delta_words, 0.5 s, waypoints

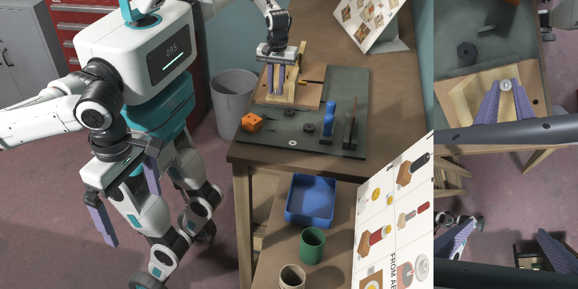R -206 606 511, 0 100 0, -49 0 -87, 128. L 152 800 1206, 0 100 -1, -93 0 37, 24. Base. Camera 1707, -5 65 76, 100 7 0

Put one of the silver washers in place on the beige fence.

L down 1 tipaway 0 open 14 B500500500
